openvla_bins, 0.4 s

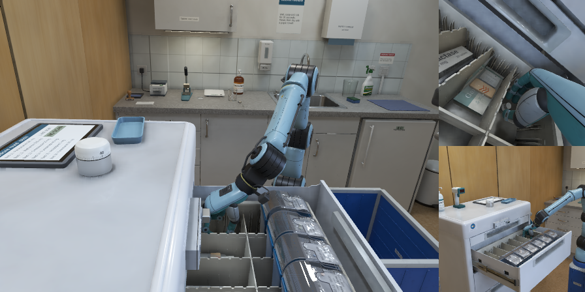R -1 257 881, -3 92 39, -100 -2 -4, 24, tips 18 35 148, 28 77 149, 7 77 149, -12 48 79, -25 47 71. Camera 1515, 3 -92 -39

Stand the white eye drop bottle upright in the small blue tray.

128 132 129 128 128 128 54 128 128 128 128 128 128 128 128 128 128 128 128 128 128 128
